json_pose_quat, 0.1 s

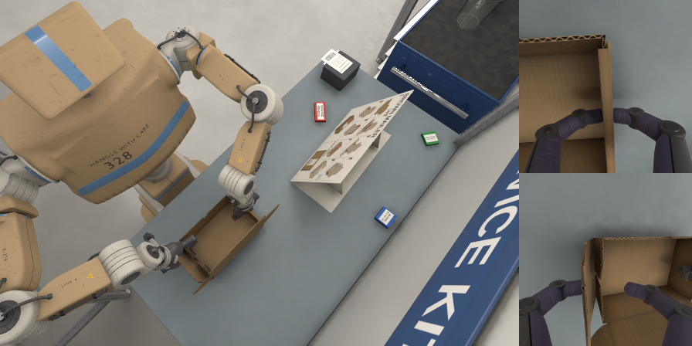R 363 -127 118, 1 24 -97, 5 97 24, 45, tips 0 -32 130, 0 30 131. L 393 110 40, 0 0 -100, 3 100 0, 4, tips 0 13 130, 0 -8 130. Base. Camera 601 -29 1049, -25 26 -93, 73 68 -1
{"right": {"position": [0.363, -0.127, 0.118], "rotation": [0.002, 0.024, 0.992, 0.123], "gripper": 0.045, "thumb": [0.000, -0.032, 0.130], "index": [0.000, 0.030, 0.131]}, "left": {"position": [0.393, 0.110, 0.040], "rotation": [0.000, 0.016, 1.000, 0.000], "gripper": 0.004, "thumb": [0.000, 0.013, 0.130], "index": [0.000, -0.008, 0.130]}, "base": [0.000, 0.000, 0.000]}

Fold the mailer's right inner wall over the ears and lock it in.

{"right": {"position": [0.369, -0.101, 0.117], "rotation": [0.002, 0.024, 0.994, 0.109], "gripper": 0.044, "thumb": [0.000, -0.030, 0.130]}, "left": {"rotation": [0.000, 0.018, 1.000, 0.002], "gripper": 0.000, "thumb": [0.000, -0.003, 0.119], "index": [0.000, 0.017, 0.110]}}
